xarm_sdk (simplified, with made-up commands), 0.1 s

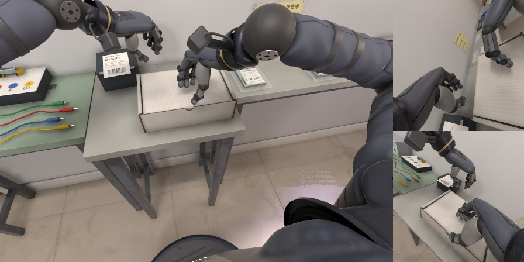R 447 -154 112, 6 31 -95, 99 8 9, 43, tips 15 17 124, 21 76 126, 4 75 126, -13 76 122, -28 79 109. L 605 -107 131, 24 -21 -95, -29 92 -28, 21, tips 16 -30 123, 21 -65 125, 4 -68 125, -13 -67 121, -28 -69 109. Base. Head -24 53. Camera 118 -29 423, 55 -24 -80, -40 -92 0
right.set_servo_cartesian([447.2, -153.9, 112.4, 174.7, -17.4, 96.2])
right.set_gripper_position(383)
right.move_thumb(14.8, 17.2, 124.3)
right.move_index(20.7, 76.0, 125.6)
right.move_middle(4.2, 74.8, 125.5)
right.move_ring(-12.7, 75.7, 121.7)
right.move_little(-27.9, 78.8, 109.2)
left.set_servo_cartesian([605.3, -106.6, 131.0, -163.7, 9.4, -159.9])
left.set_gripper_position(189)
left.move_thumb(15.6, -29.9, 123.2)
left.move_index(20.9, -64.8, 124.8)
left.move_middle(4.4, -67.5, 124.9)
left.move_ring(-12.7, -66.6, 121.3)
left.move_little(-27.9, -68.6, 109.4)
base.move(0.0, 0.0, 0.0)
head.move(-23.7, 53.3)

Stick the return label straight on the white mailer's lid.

right.set_servo_cartesian([453.8, -171.5, 131.1, 173.5, -15.5, 104.0])
right.set_gripper_position(313)
right.move_thumb(14.8, 22.2, 124.3)
right.move_index(20.7, 70.0, 125.6)
right.move_middle(4.2, 70.8, 125.5)
right.move_ring(-12.7, 70.7, 121.7)
right.move_little(-27.9, 73.8, 109.2)
left.set_servo_cartesian([603.0, -90.7, 131.3, -158.0, 9.1, -151.5])
left.set_gripper_position(163)
left.move_thumb(15.6, -33.9, 123.2)
left.move_index(20.9, -61.9, 124.8)
left.move_middle(4.4, -66.1, 125.1)
left.move_ring(-12.7, -66.1, 121.1)
left.move_little(-27.8, -68.4, 109.4)
